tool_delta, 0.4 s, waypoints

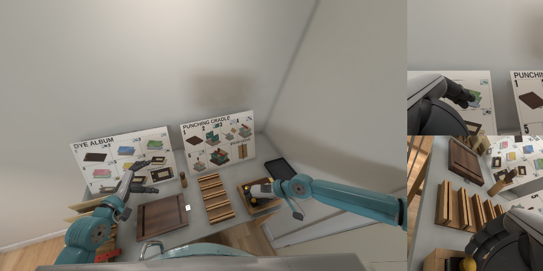R 228 642 218, 1 100 0, -95 0 31, 27, tips 15 26 124, 24 68 125, 6 68 125. L -202 486 253, 58 63 51, 42 31 -85, 96, tips 15 12 123, 21 -106 124, 4 -106 125. Base. Camera 716, 0 72 70, 100 0 0

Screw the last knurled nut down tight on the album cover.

R499502499499500415501t500500500i500500500m500500500 L500500500 B500500500
